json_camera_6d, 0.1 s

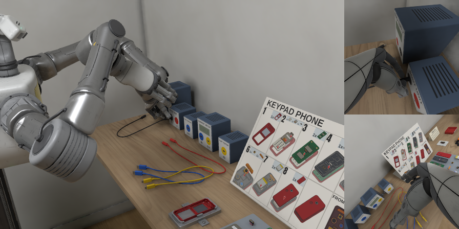R -47 -76 1090, 29 32 90, 83 40 -40, 104, tips 9 -10 133, 25 112 135, 7 113 135, -11 113 131. L -22 16 1626, 61 70 36, 47 4 -88, 0, tips 18 -40 124, 21 -62 125, 7 -47 72, -11 -45 65. Base. Camera 670, -8 -92 -38
{"right": {"position": [-0.047, -0.076, 1.090], "rotation": [0.484, -0.862, 0.147, 0.826, 0.395, -0.403], "gripper": 0.104, "thumb": [0.009, -0.010, 0.133], "index": [0.025, 0.112, 0.135], "middle": [0.007, 0.113, 0.135], "ring": [-0.011, 0.113, 0.131]}, "left": {"position": [-0.022, 0.016, 1.626], "rotation": [0.634, -0.709, 0.309, 0.469, 0.035, -0.882], "gripper": 0.000, "thumb": [0.018, -0.040, 0.124], "index": [0.021, -0.062, 0.125], "middle": [0.007, -0.047, 0.072], "ring": [-0.011, -0.045, 0.065]}, "base": [0.000, 0.000, 0.000]}

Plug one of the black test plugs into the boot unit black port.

{"right": {"position": [-0.047, -0.076, 1.090], "rotation": [0.484, -0.863, 0.147, 0.826, 0.394, -0.404], "gripper": 0.104, "thumb": [0.009, -0.010, 0.133], "index": [0.025, 0.112, 0.135], "middle": [0.007, 0.113, 0.135], "ring": [-0.011, 0.113, 0.131]}, "left": {"position": [-0.022, 0.016, 1.626], "rotation": [0.634, -0.709, 0.309, 0.470, 0.035, -0.882], "gripper": 0.003, "thumb": [0.018, -0.036, 0.124], "index": [0.021, -0.066, 0.125], "middle": [0.007, -0.047, 0.072], "ring": [-0.011, -0.045, 0.065]}, "base": [0.000, 0.000, 0.000]}
